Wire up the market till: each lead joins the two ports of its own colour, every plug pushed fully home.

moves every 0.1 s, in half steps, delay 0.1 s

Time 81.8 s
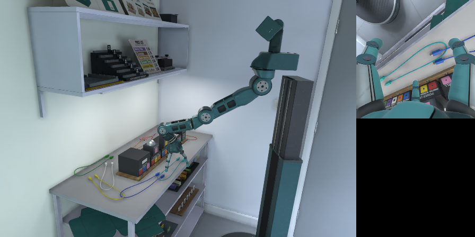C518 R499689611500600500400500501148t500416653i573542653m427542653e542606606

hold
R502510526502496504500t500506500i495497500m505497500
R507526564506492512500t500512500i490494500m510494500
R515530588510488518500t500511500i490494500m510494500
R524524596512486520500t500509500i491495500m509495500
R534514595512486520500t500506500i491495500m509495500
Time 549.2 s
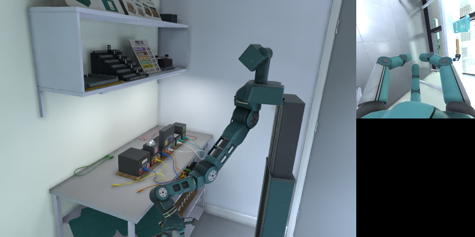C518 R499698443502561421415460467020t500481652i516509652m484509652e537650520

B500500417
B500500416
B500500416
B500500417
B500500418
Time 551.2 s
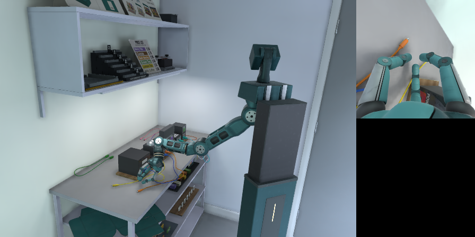C518 R453698578436561453424460551020t500481652i516509652m484509652e539650593

hold
hold
R500500496 B500500500
R496498484500498500500
R494498472500494500500
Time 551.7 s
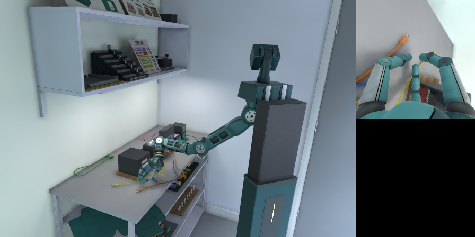C518 R453698579436561453424460551020t500481652i516509652m484509652e539650594

R494498478
R498500490
hold
hold
R502506488500498498500
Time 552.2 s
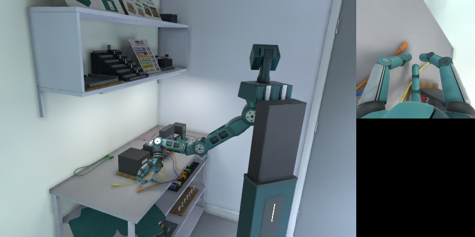C518 R453698575437561451423460549020t500481652i516509652m484509652e538649593

R504512474502494496500
R504514470502492496500
R506516470502492498500
R506520474
R504524478
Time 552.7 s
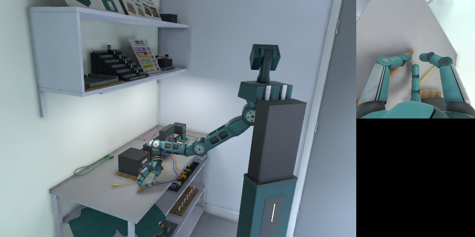C518 R454702569442563449419461544020t500481652i516509652m484509652e537649590

R502520488
R502514496
hold
R500504502500500498500
hold
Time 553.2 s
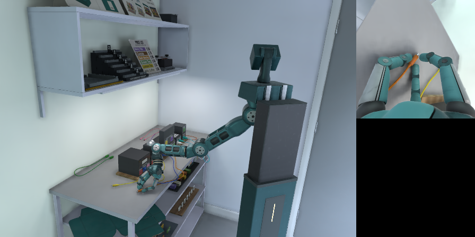C518 R454705566442563448419461544019t500482652i516509652m484509652e536649589

Rt500498501
hold
R500504502
R500504502502502500500t500501501i499499500m501499500
Rt500503501i497498501m503498501
R500506502t500504501
Rt500503500i496498500m504498500
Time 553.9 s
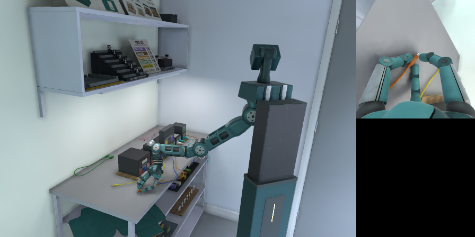C518 R454705566442563449419461544017t500484652i515509652m485509652e537649588

Ri497498498m503498498
Rt500504497i493496496m507496496
Rt500506497i492495495m509495495
Rt500506497
hold
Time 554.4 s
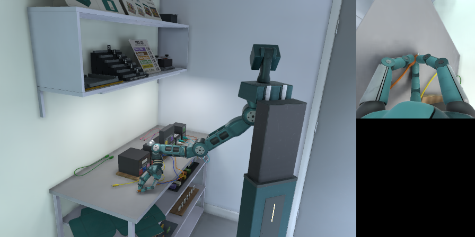C518 R454706566442563449419461544005t500488651i506504649m488507652e537649589

hold
R502502502
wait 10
R500498500
R500490500
R500478500t500505498i501500501m506496497
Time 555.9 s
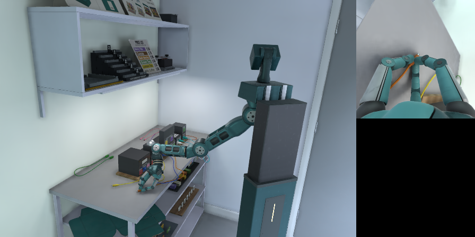C518 R454705567442564449419461544004t500488651i505503648m488507652e537650589

R500468500t500502499i504502502m503498498
R500458500i504503503m502498499
R500452500t500502499
R500468500
R500488500
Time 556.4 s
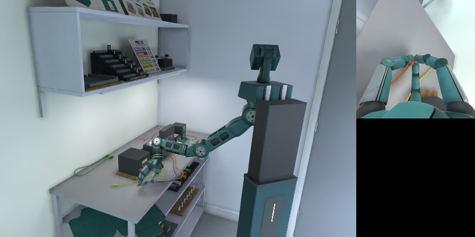C518 R454695567442564449419461544008t500487652i509505651m488507652e538651588

R500498500
hold
R500500502498502500500
R500502508500516500500t500503499i499500499m504497498
R502502514500530500500
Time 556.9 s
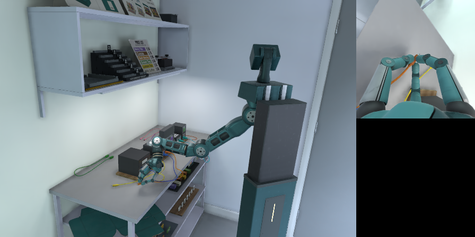C518 R454695567441563450420461546008t500487652i509505651m488507652e538651588

R504500516500536500500
R502500518500536500500
R502502516500536500500
R502502516500536500500
R502502518500536500500
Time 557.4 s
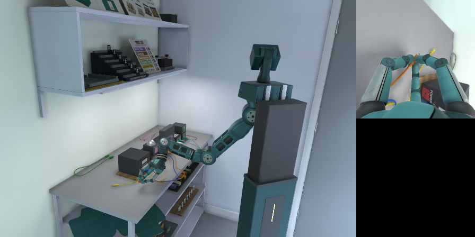C518 R454695572428564473440462570007t500487652i508505650m488507652e548660586

R502500518500536500500
R504500516500536500500
R504500516500536500500
R504500516500538500500
R502500516500536500500
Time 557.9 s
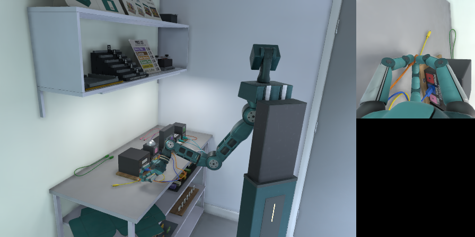C518 R455695579423564502471462588007t500487652i508505650m488507652e557667581

R500500516500536500500
R500500518500536500500
R498500520500536502500
R494502524500536502500
R488504526500536500500
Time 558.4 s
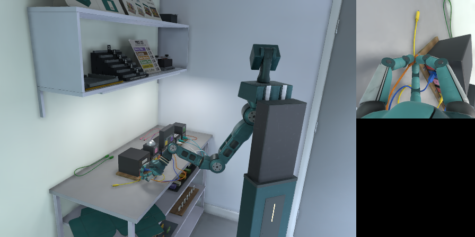C518 R455696584428564526499462592007t500487652i508505650m488507652e560668578

R480508530500534500500
R478520524500522500500
R482528516t500504498m504497498
R490526508m503497498
R496518504t500502499m503498499
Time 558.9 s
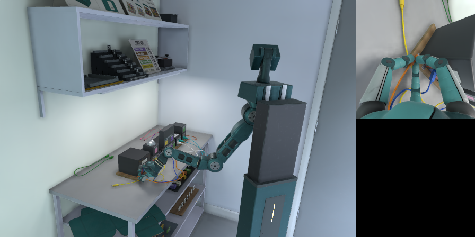C518 R450701590434564540518462591007t500488652i508505650m488507652e556666578

R500512500t500501500m501499500
R500510498t500499500m499500500
R500512498500500498500t500498500i501501500m499501500
R500514500500502498500t500497500i502501500m498501500
R502514498502504502500t500498500
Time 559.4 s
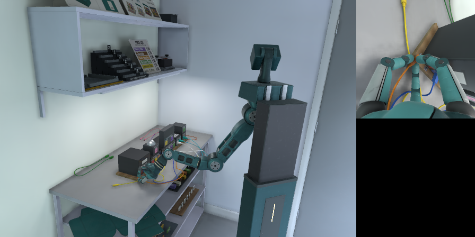C518 R450703590434564540518462591011t500486652i510506650m486508652e556666577

R504510498504504506500t500501500i502501501m502499499
R504508498504502506500t500504499i496498499m506496497
R504506498506500506500t500505498i494496498m507496497
R504506498508500512500
R504506498510500516500t500504498i492496496m506496497
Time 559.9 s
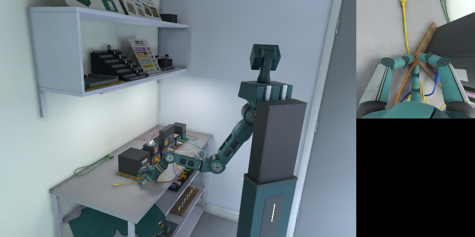C518 R450704590430556545523459588011t500487651i513507652m488507651e560669576

R506506496512500518500t500504498i492495496m507496496
R506504496514500518500t500505498i491495495m508495496
R504504498512500516500t500506497i490494495m509495495
R502504498510498514500
R502502498506498510500t500503499i495497498m505497498
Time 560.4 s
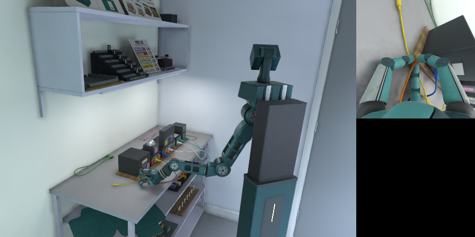C518 R451704590423541550530454584008t500488651i511506651m489506651e566672574

R502498500502500504500
R502494500
R504488496t500504498i494497497
R514482490
R524476486
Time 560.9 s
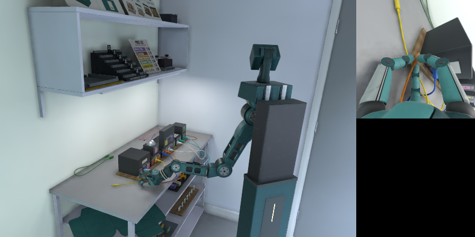C518 R452703589422537550531454583009t500487651i511506651m489507652e568672574

R532476481
R536478477
R524486484
hold
hold
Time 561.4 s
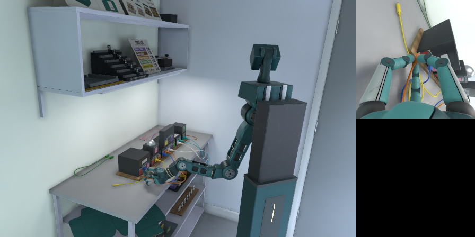C518 R459697584422537550531454583009t500487651i511506651m488507652e575675573

hold
hold
hold
R530472524500500498500t500508496i489494494m511493493
R555448553500498498500t500513493i483490489m518490489
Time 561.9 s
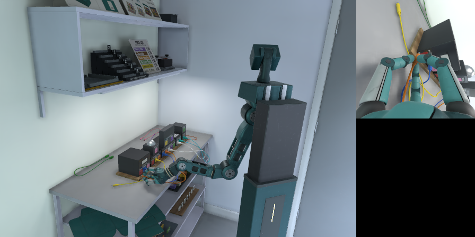C518 R460697585422538550531453583008t500488651i511506651m489507652e575675573

R561452577500496498500t500515492i481489487m520489487
R555466591t500517491i479488485m522487485
R546478599500498498500t500519489i477487483m524486483
R540490601500496498500t500520488i476486482m525485481
R540494603t500518490i479488485m522487484
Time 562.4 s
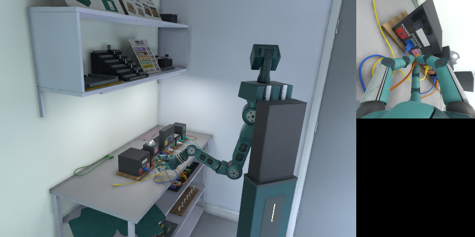C518 R474687608421539547527453584006t500489651i509505651m490506651e584677577

R540496603500498500500t500513493i484491489m517490489
R540498603500496498500
R536500605500496498500
R526510604500498500500
R514524600500498500500
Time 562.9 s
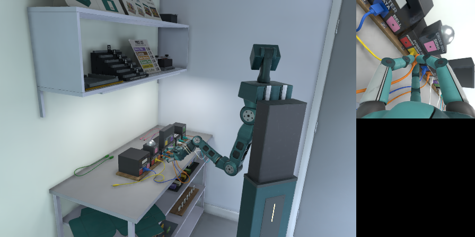C518 R485687636419540544523453585006t500488651i509505651m489506651e584676585

R497554574500496498500
R481574544500496498500
R486554518t500516491i482489487m520488486
R496518504t500518489i479488484m522486483
Rt500517490i481489486m521487485
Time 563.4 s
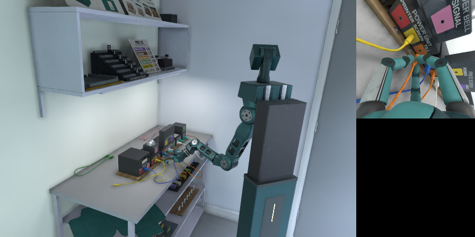C518 R483700651418540541520453586006t500488651i509505651m490506651e580673594

Rt500514493i484491490m517489489
Rm517489489
Rt500514492i484491489
R498502500m517489489
hold
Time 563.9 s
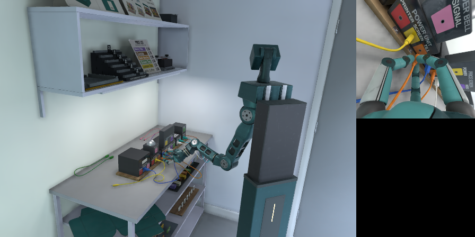C518 R483700651418540541520453586006t500489651i509505651m489506651e579673594

hold
hold
hold
R494500502502494508500
R488502506506490518500m517489488
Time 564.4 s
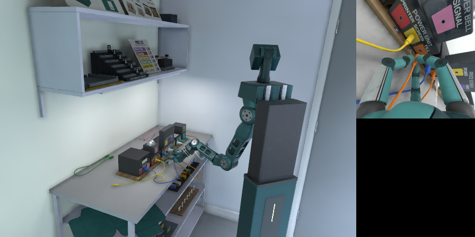C518 R483699651417538540520453586006t500489651i509505651m489506651e579673595

R490502506m517489488
R494502504500498504500m517489488
R496504502m517489489
R496504502500500500500m517489489
R494500500m517489489
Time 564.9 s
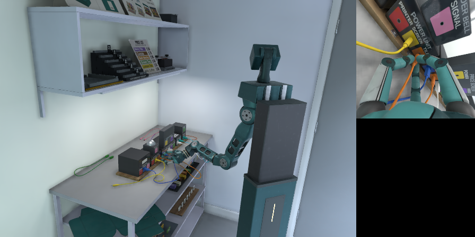C518 R481700652413532538520453586006t500489651i509505651m489506651e579673596

R494496498m517489489
R494494502t500516491i482489487m519487487
R496494506t500518489i479488484m522486484
R496496508t500520487i477486482m524484481
R494500508m524484481
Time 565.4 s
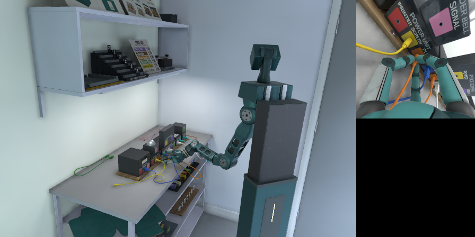C518 R480699652413533538520453586005t500489651i509505650m490506651e578672596

R494504504m524484482
R492506502m524484482
R492502500m524484482
R492498502m524484482
Rm524484482
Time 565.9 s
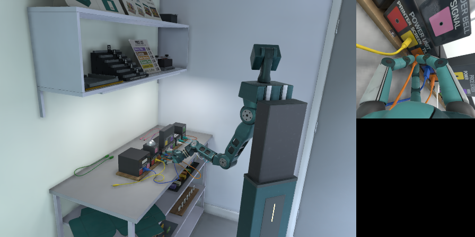C518 R480700652413532538520453586005t500489650i509505650m490506651e578672597

R494500502m524484482
Rm524484482
Rm524484482
Rt500521487i476486481m525483480
R490500502m526483480
R488500504i475486480m526483479
Rm526483479
Rm526483479
